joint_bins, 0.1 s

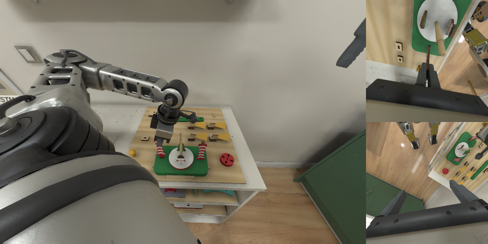R joints 147 14 -105 83 -36 98 -114, 341 -21 462, 0 0 -100, 0 100 0, 110. L joints 101 81 -110 140 -92 100 14, 234 325 140, -22 22 -95, -72 -70 0, 6. Torso joints 437. Base. Head 46 42. Camera 98 60 497, 52 54 -67, 72 -69 0

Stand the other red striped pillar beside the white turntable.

128 128 128 128 128 128 128 255 127 128 127 127 126 127 128 1 128 128 128 128 128 128
